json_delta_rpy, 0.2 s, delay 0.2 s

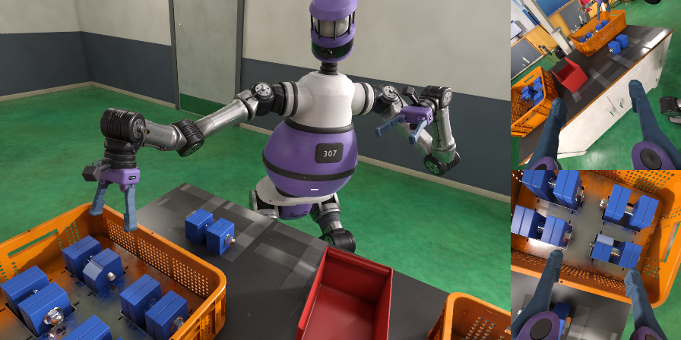R 522 -713 181, 29 -20 -94, -67 -74 -5, 100. L 397 72 303, 34 -82 -46, -94 -30 -17, 100. Camera 1124 -555 622, -85 23 -48, 23 97 6

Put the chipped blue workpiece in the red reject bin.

{"right": {"position": {"x": -1.1, "y": -1.8, "z": -0.1}, "rotation": {"roll": -0.2, "pitch": 0.2, "yaw": -0.1}}}
